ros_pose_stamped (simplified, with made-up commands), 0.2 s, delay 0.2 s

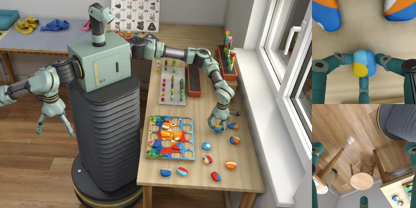R 279 -358 262, 0 0 -100, 17 99 0, 142, tips 0 -82 147, 71 41 147, -71 41 147. L 540 417 34, 0 0 -100, 95 -32 0, 41, tips 0 29 146, 25 -15 146, -24 -14 146. Base. Camera 1298 -611 1181, -61 48 -63, 60 80 2
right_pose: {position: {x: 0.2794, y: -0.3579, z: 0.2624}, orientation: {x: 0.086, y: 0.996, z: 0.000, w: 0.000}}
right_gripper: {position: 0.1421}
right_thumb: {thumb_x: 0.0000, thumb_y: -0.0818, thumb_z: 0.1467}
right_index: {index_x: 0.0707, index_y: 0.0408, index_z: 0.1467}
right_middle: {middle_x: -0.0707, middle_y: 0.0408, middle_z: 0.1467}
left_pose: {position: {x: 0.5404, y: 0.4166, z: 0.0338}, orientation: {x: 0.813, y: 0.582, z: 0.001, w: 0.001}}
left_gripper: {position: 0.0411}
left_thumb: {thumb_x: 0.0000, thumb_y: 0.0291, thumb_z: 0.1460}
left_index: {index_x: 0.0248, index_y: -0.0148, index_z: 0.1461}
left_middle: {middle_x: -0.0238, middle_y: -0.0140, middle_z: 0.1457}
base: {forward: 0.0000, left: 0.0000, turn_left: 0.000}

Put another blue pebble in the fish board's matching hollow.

right_pose: {position: {x: 0.2794, y: -0.3587, z: 0.2621}, orientation: {x: 0.086, y: 0.996, z: 0.000, w: 0.000}}
left_pose: {position: {x: 0.5594, y: 0.3070, z: 0.0650}, orientation: {x: 0.947, y: 0.320, z: 0.001, w: 0.001}}
left_gripper: {position: 0.0262}
left_thumb: {thumb_x: 0.0000, thumb_y: 0.0190, thumb_z: 0.1427}
left_index: {index_x: 0.0119, index_y: -0.0066, index_z: 0.1411}
left_middle: {middle_x: -0.0118, middle_y: -0.0069, middle_z: 0.1408}
base: {forward: 0.0001, left: 0.0001, turn_left: 0.000}
